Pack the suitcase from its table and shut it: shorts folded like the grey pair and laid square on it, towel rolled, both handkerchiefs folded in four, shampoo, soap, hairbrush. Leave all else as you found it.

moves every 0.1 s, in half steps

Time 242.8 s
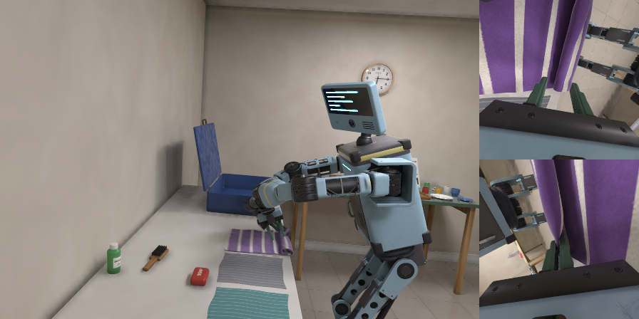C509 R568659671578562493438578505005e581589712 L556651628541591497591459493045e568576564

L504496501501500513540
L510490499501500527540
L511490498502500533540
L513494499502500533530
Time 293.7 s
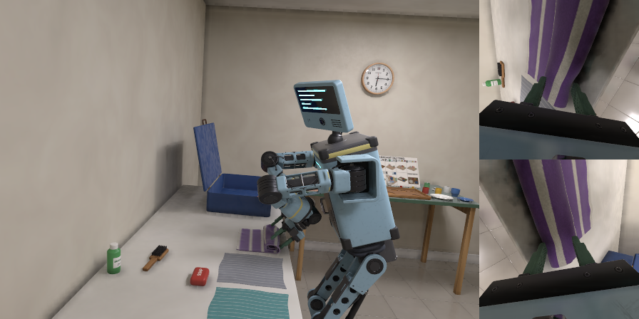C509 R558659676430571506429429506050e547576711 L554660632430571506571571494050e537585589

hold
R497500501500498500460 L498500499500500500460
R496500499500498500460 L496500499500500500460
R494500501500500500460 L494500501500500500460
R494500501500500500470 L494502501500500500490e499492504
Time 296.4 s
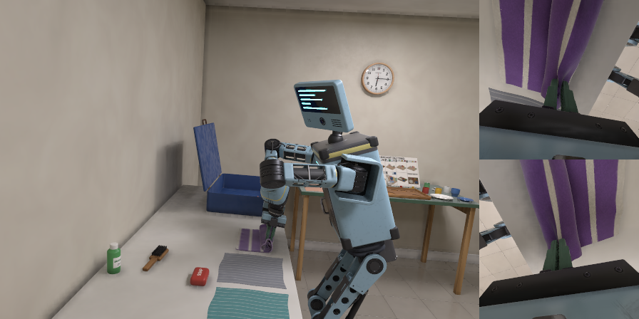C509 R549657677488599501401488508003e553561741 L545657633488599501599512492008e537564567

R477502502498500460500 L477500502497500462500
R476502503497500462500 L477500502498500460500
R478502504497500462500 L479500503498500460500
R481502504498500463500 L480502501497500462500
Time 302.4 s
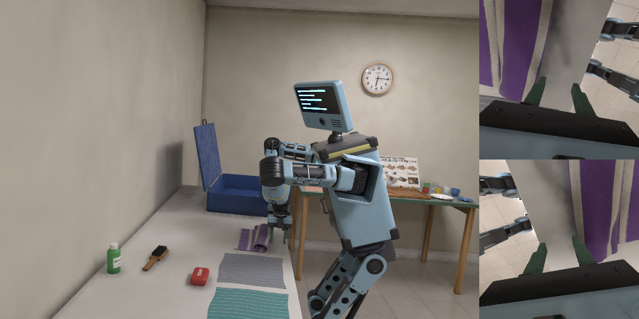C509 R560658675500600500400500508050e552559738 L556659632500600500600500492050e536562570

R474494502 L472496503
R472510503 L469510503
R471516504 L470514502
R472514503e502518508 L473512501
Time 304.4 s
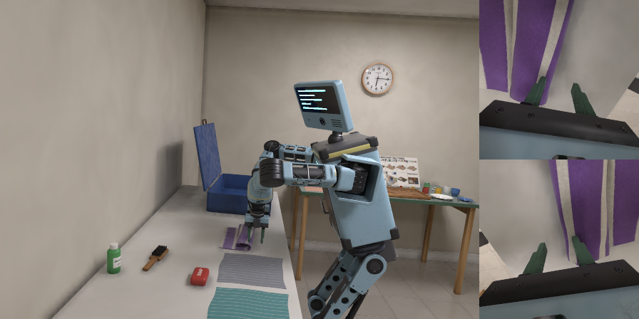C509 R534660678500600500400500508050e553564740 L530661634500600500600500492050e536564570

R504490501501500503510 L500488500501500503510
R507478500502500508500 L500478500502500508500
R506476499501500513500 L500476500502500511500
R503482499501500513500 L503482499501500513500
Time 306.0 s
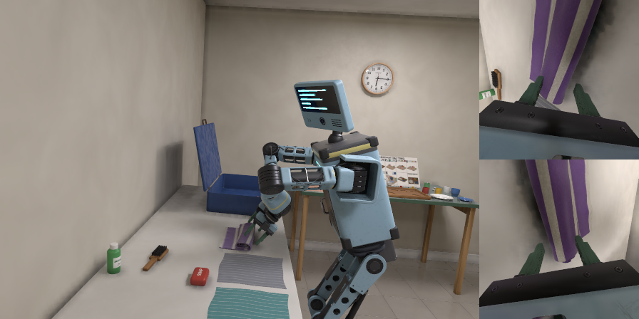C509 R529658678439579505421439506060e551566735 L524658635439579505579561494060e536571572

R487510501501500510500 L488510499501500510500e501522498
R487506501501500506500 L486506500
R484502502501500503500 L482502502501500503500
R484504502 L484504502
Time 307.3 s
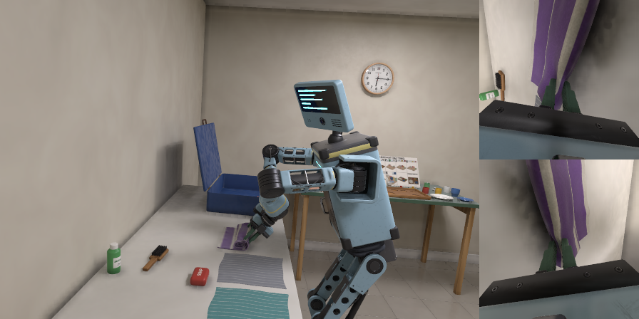C509 R524660679436576505424435507009e551569735 L519661636436577505576564494011e536574572

R494506501 L494506498e502512494
L496506499e502514494
hold
hold
hold
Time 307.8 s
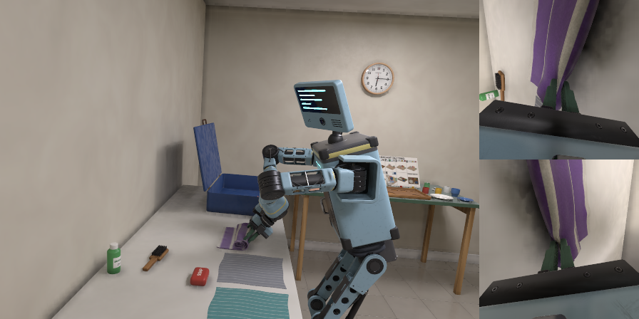C509 R524660679436576505424435507007e551570735 L518661636436577505576564494011e536576571

R513500499501500496500 L511500498499500497500
R526498498502500494500 L524498497499500494500
R530496498500500493500 L531498497500500493500
R533496498500500493500 L534498496498500492500
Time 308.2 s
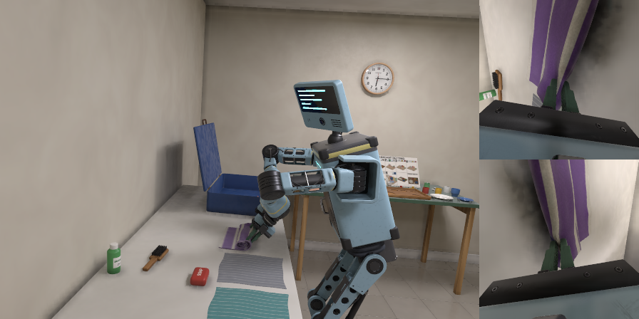C509 R528660678438579505422438506007e551569735 L522661635438578505578562494010e536576570

R536498497500500493500e499494497 L537498496498500492500
R539500495499500490500e499496494 L541498496498500492500
R542498495499500490500e499498497 L544498496499500490500
R544498496498500489500 L541500496499500490500
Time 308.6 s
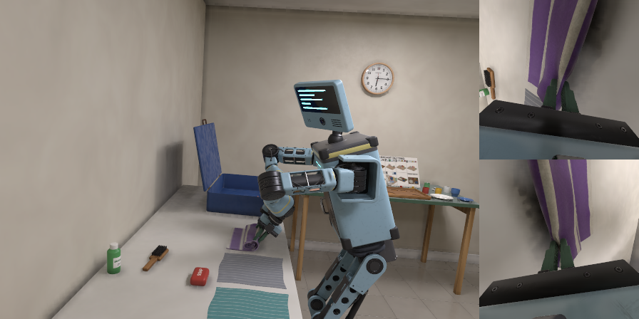C509 R537659678443582505418443506007e551569735 L531660634443582505582557493010e537576570

R534498496499500487500 L533498498498500489500
R523498498500502486500 L524498497498500484500
R510494499499500480500 L508494498499500480500
R500492500498500474500 L500490500498500474500
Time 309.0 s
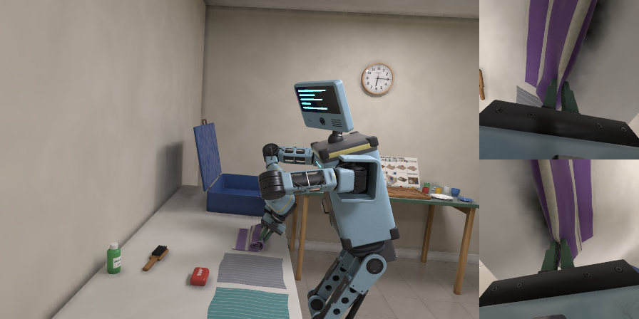C509 R542659677453588504412452507007e551567736 L536659634453588504588547493010e537575568

R492488502497500469500 L494488501497500469500e500464486
R489486502497500464500 L490486501497500464500
R489488502497500462500 L487488501498500463500
R489492502497500462500 L487490501498500463500
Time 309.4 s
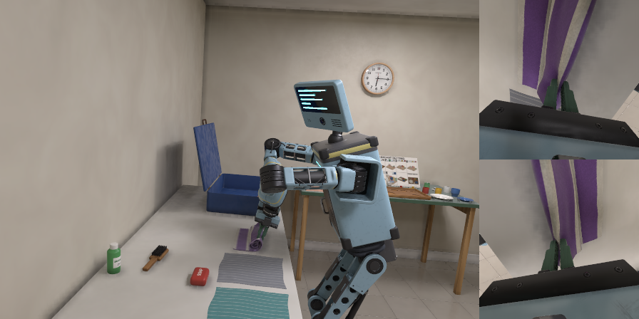C509 R540656677473596502404472508007e553560740 L535657634473596502596527492009e537568565

R484496502497500464500e502486501 L487494501497500464500
R483498503498500467500 L484498502496500466500
R481500504498500467500 L482500502498500467500
R478502504498500467500 L477500502498500467500
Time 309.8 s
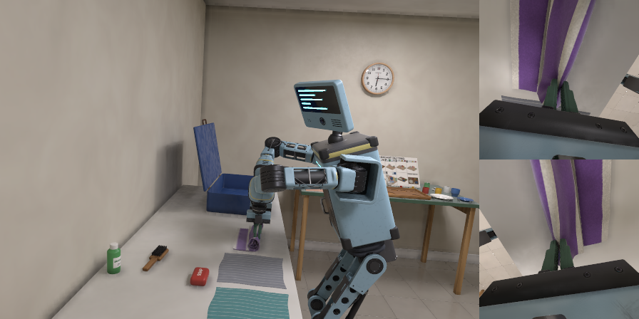C509 R536655678502600500400502508006e553559740 L531656634502600499600498492009e537568565

R476502503498500467500 L474500502498502467500
R476502503498500467500 L474502502498502467500
R475502505498500467500 L474500502498500467500e495520528
R472502505498500467500 L473500501498500467500
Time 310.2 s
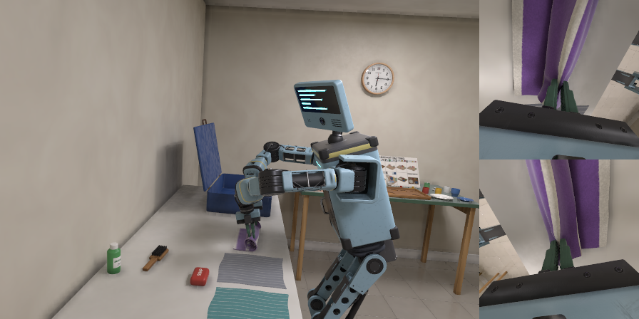C509 R530655678526597498404526508006e552566738 L525656635526597498596474492008e536573569

R473504504498500467500 L473504501498500467500
R473506504499500466500 L473508501498500467500
R475510505498500467500 L473510501498500467500
R475514505498500470500 L473512501497500469500
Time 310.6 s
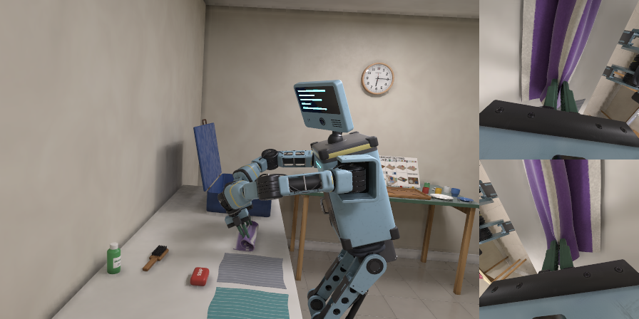C509 R524656679549587495413550507005e549576728 L519657636549587496587450493008e536581580

R478514504500500476500 L477514502497500476500
R483512503501500481500 L483512501498500482500
R485510504501500484500 L487508498498500484500
R485510504501500484500 L488508499498502489500
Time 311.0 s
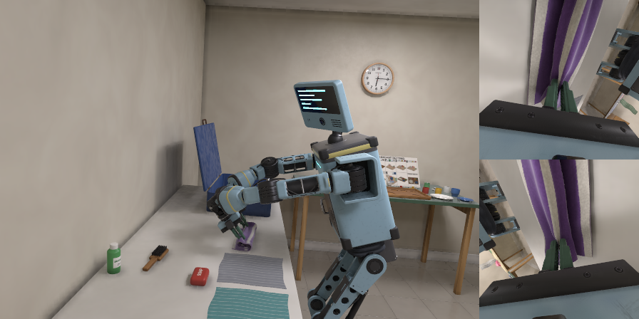C509 R520659679563578494423563506005e549586714 L515659636563578495577437494008e539589596

R489508502500500486500 L491508499498502492500
L497504498499500494500
L499502497
R499500502500500500500 L498500499
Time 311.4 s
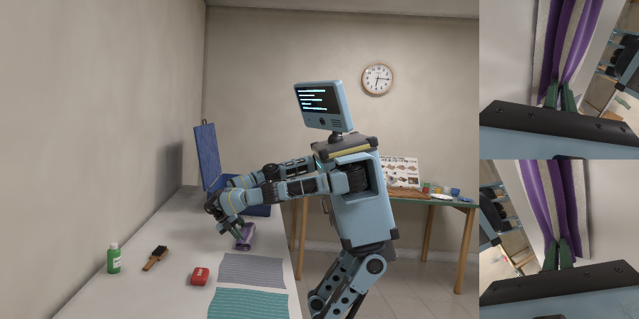C509 R519660679568574494427568506005e550591704 L514660636566575495575434494008e542593606

hold
hold
R503496502502498504540 L499498497499500504540
R509490501503498509540 L504494498498500506540
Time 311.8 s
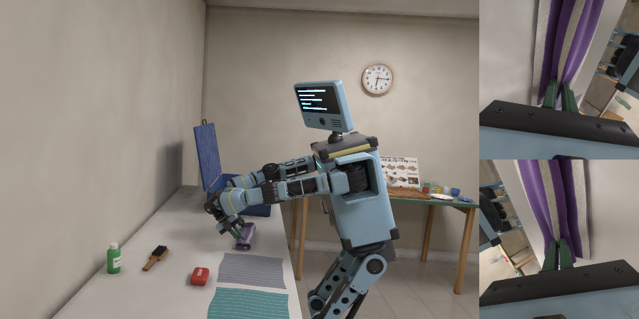C509 R519660679567574495426567506010e550590706 L514660636565576494576435494019e541592603

R512484501502500511540 L511486498500500507531
R504486498500500514500 L506486502502500511500
R488488499499500519500 L489486502503498517500e487466458
R477490502500500524500 L478490504503498524500e489464466
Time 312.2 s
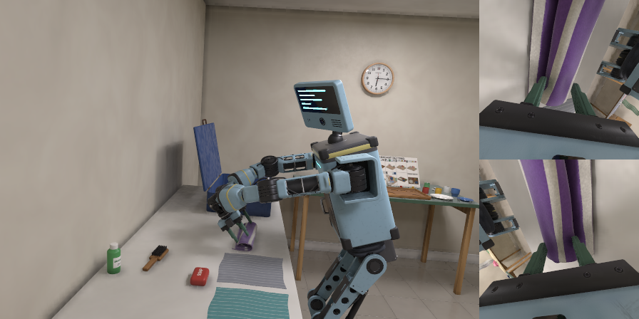C509 R520657679558581496419558506050e548582718 L514658636558581495581442494050e537586592

R472492503503500528500 L471492504502500530500
R469492503503502531500 L470494502502500533500
R472494503502502533500e500458532 L473494501503500531500
R480488501502500530500 L480488501503500528500
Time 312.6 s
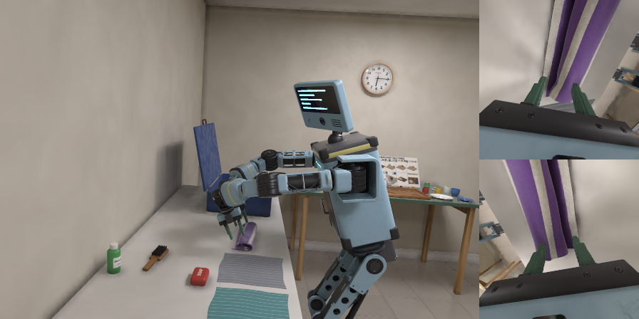C509 R513655680538592497408538508050e548574725 L508656637538593497592462493050e536579584

R487484501502500526500 L489484502502500526500
R493482500502500523500 L492482502503500524500
R496480499502500523500 L496482499502500523500
R507482500503500524500 L508482498500500524500e501460469
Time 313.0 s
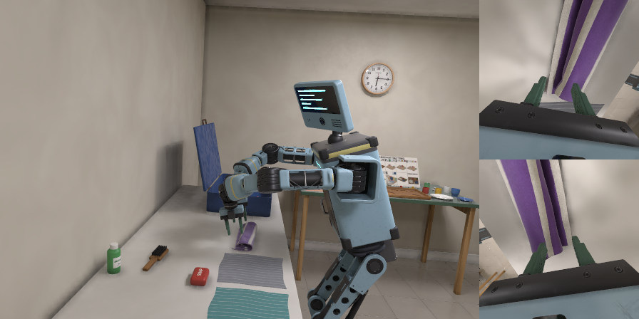C509 R512651680520598499402520508050e549565731 L506652637520598498598480492050e535572577

R523484498502500526500 L523484498500500524500
R537486496501500527500 L538486497502500526500
R550492493501500527500 L551492496501500527500
R552494494502500526500 L551494496503500528500
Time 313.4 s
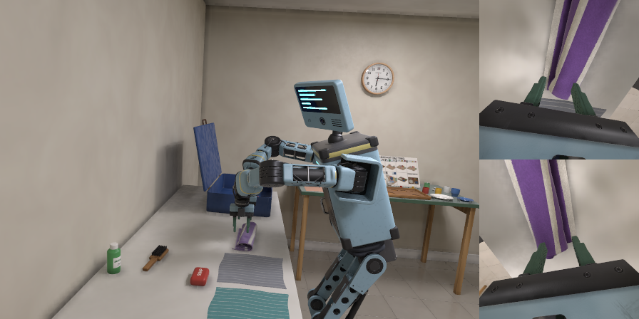C509 R519649679499600501400499509050e552556737 L514649636499600499600501492050e536564569

R547498495502500526500 L547498495501500527500
R544502496502500526500e507490512 L542500495502500526500e503476492
R544502496504500527500e504500512 L541504496502500526500
R541504496503500528500 L541506496501500527500
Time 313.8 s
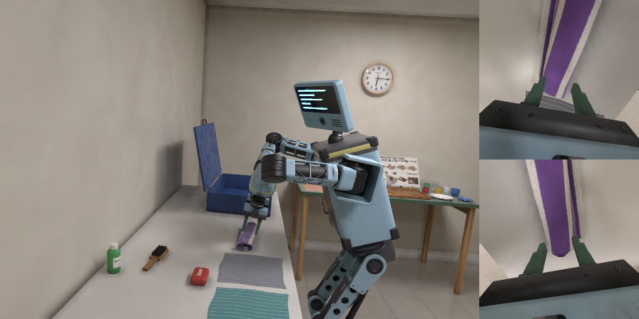C509 R529649679479598503403479508050e554552740 L524650635479598502597521492050e537559566

R538508494501500527500 L541508496501500527500
R528508495501500517500 L528506497502498518500
hold
R500500500
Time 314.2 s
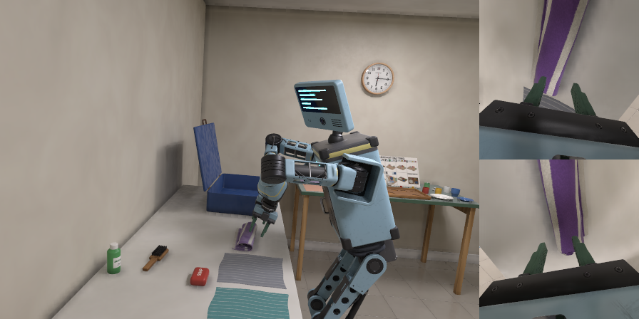C509 R535650678466594503406466508050e553554739 L530650634466594503594534493050e537559567

R500500500500500500500
R500500500
R500500500500500500520 L500500500500500500520
R496506499502500508500 L496506499499500509500
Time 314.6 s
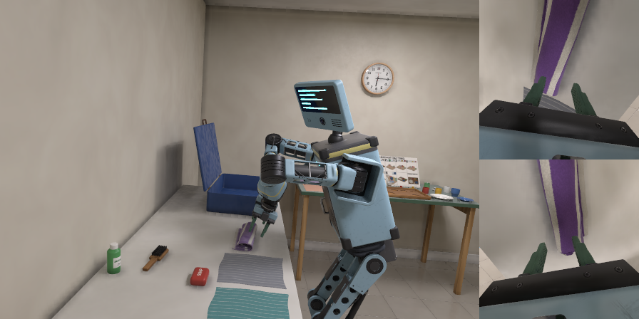C509 R535650678466594503406466508056e553554739 L530651634466594503594534493058e537559567

R492516502502500518500 L490516501501500520500
R490520501502500523500e495546504 L489522502502500523500
R490520501502500523500e497552505 L489520502503500521500
R489522502501500520500 L487520501502500518500
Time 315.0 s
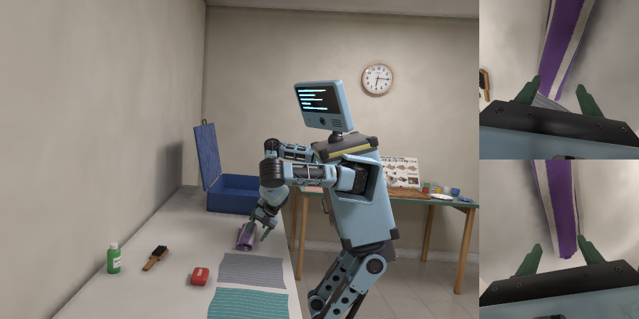C509 R533654678452588505413452507070e552562739 L527655635452588504588548493070e536564570

R487522501502500516500 L486522500501500517500
R487522501501500513500 L486522500500500514500
R486518503501500510500 L487518501501500510500
R486512503501500506500 L487512501
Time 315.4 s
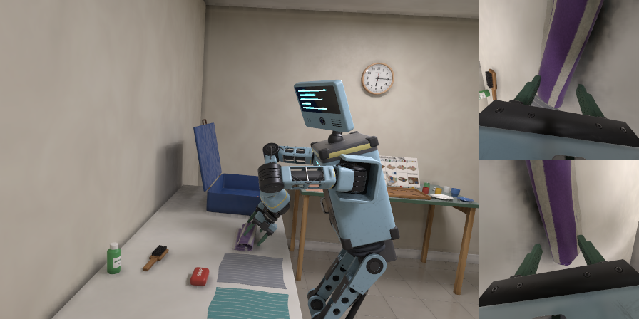C509 R530658678444583505418443507070e552568737 L524659635443582505582557494070e536569572

R484506502 L484508502
R483504501 L483504501e502514489
R482502502 L483502501e504518483
R489500502 L488500499e502512489
